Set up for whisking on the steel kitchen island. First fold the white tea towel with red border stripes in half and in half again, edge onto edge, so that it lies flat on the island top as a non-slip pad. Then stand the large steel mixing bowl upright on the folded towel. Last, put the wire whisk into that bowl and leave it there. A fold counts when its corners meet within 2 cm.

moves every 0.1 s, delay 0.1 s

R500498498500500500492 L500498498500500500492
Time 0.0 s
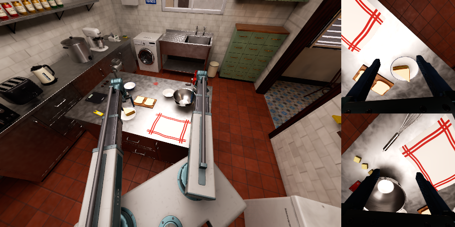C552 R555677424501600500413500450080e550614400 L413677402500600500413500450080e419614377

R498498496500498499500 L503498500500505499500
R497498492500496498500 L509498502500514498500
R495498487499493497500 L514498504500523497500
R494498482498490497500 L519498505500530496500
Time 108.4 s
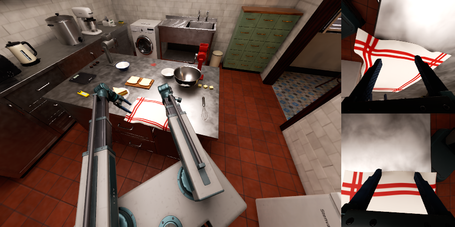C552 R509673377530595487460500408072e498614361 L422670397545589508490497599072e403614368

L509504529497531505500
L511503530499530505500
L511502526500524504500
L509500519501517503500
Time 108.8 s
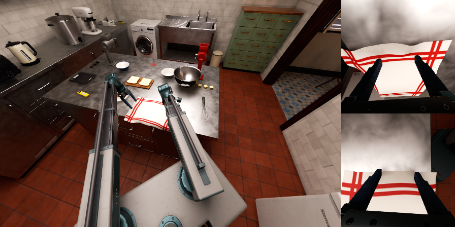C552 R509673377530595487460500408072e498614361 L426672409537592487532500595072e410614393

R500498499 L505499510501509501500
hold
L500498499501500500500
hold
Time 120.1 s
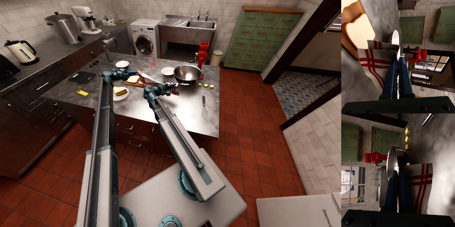C552 R510632420567528569486596474002e480614355 L433632462567528569514404526003e399614395

hold
hold
hold
hold
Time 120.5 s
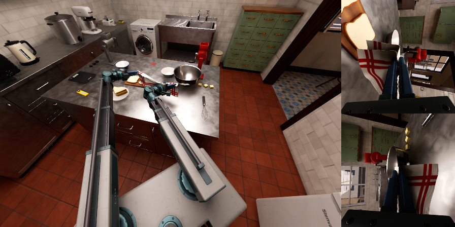C552 R510632420567528569486596474002e480614355 L432632461567528569514404526003e399614395

hold
hold
hold
hold
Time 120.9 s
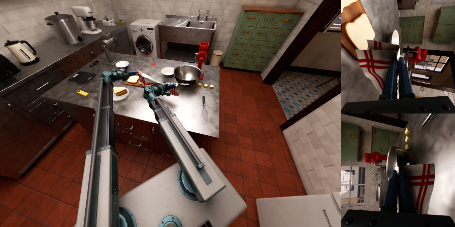C552 R510632420567528569486596474002e480614355 L432632461567528569514404526003e399614395

hold
hold
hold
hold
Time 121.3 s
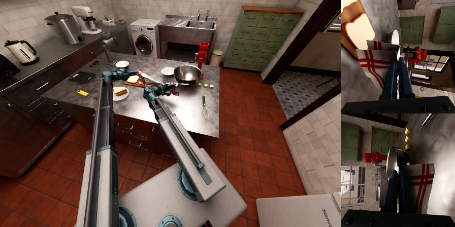C552 R510632420567528569486596474002e480614355 L432632461567528569514404526003e399614395

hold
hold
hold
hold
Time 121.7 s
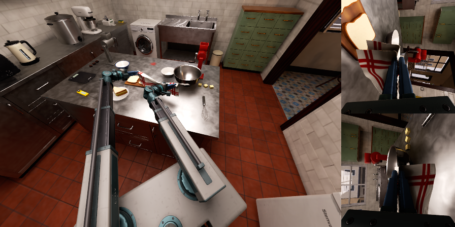C552 R510632420567528569486596474002e480614355 L432632461567528569514404526003e399614395

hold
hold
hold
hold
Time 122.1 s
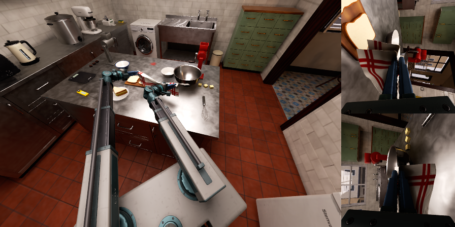C552 R510632420567528569486596474002e480614355 L432632461567528569514404526003e399614395

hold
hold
R499505495497501501500 L497505496497500502500
R496513490493501503500 L495513492494500504500
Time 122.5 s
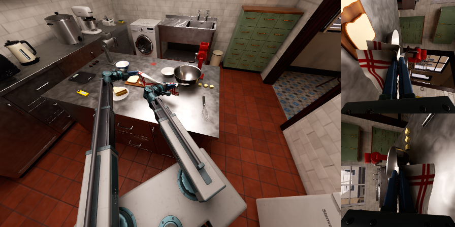C552 R510632420567529569486595474002e480614355 L432632461567529568514405527003e399614394

R494520487490500505500 L493520488490500505500
R493525485488500506500 L492524484488500506500
R491525481487500506500 L490524481488500507500
R489523478488500506500 L489522478489500507500
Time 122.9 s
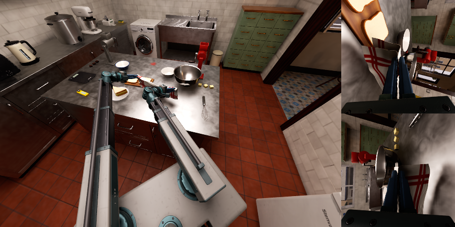C552 R507642415565544562479589459002e479614353 L429642456564544563521411540003e397614392

R488519476490500506500 L488519477490500506500
R487518476491500506500 L488518476490500505500
R488520476489500506500 L488519476489500506500
R488522477487500507500 L489521477488500507500
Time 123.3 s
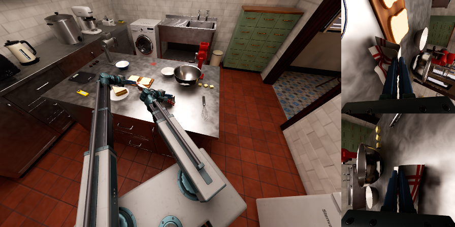C552 R502651405560558555472580446002e477614349 L424651446560558555528420554003e395614388

R488523478486500507500 L489523478486500508500
R489523478485500508500 L489524478485500508500
R489523477484500509500 L489523478484501509500
R489522477484500509500 L489522477483501509500
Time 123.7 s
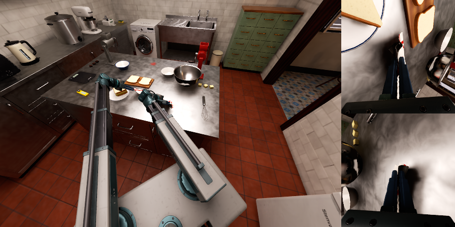C552 R497661396553575541464563431002e477614349 L419661437552575541536437568003e396614388

R488520476484500509500 L488520476483500509500
R487517476484500509500 L487516475484500509500
R489511479487500507500 L489511479488500507500
R492506484492500504500 L492506484492500504500
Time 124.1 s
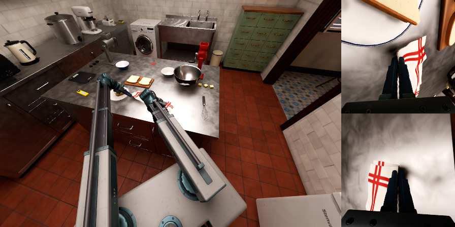C552 R491669386542588522457540419002e478614351 L414669427542588522543459581003e396614390

R496502490496500502500 L496502491496500502500
hold
hold
L501498499500500500500
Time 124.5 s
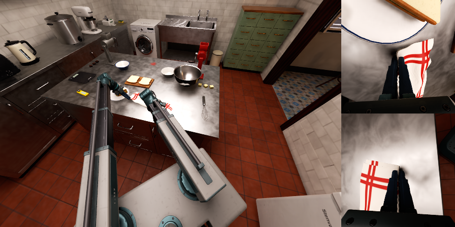C552 R490671383540590517456535417002e478614350 L412671424539590517544465583003e396614390

hold
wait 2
R500498500501501500500 L501495501504501498500
R500498500503502501500 L503490502509501496500
R500497500505502501500 L503485502513501493500
